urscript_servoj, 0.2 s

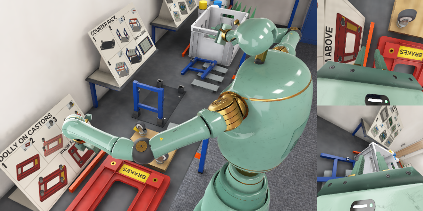R joints 54 86 -50 133 35 -80 -134, 526 -436 303, 90 -35 -27, 5 -53 84, 36. L joints 64 60 -45 56 -128 112 -124, 523 510 108, 7 -34 -94, -98 -22 0, 27. Torso joints 305. Base. Camera -228 993 1074, 48 -60 -64, -77 -63 1
servoj([0.9431, 1.4985, -0.8643, 2.3196, 0.6056, -1.3970, -2.3424]) # right
rq_move(173) # right
servoj([1.1188, 1.0424, -0.7821, 0.9828, -2.2375, 1.9568, -2.1633]) # left
rq_move(192) # left
set_torso([0.305])
set_base([0.000, 0.000, 0.0000])

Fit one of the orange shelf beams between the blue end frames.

servoj([0.9419, 1.4988, -0.8650, 2.3204, 0.6021, -1.3964, -2.3381]) # right
servoj([1.0980, 1.0221, -0.7829, 0.9609, -2.2376, 1.9160, -2.1571]) # left
set_base([0.000, 0.000, 0.0001])
